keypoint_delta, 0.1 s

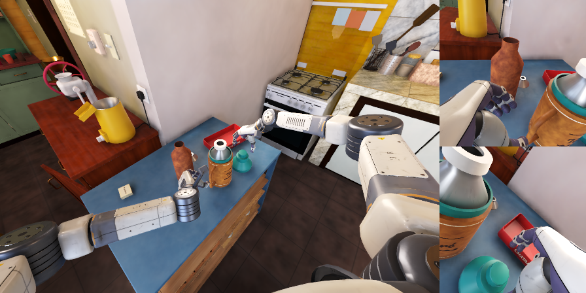R 117 574 620, -3 100 -1, -82 -1 57, 80, tips 15 -1 124, 24 94 126, 6 95 125, -10 40 66, -22 39 59. L -73 570 421, 46 71 54, 76 0 -65, 48, tips 15 -16 124, 21 -78 125, 4 -78 125, -12 -79 122, -28 -81 109. Base. Head -21 43. Camera 1471, 0 68 73, 100 0 0

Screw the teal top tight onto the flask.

R497508499513498504500502501t501500500i499501500m500500500r500500500l500500500 L500500500504499497497500503t500500500i500500500m500500499r500500500l500500500 B500500500 E500500
